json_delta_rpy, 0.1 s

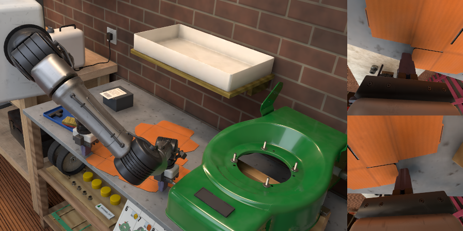R 431 -289 24, 0 0 -100, 44 -90 0, 0. L 266 47 24, 0 0 -100, 44 -90 0, 0. Base. Camera -203 -1199 960, 51 71 -49, 83 -55 8

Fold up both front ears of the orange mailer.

{"right": {"position": {"x": -0.2, "y": 0.2, "z": -3.8}}, "left": {"position": {"x": 0.9, "y": -0.1, "z": -3.5}}}
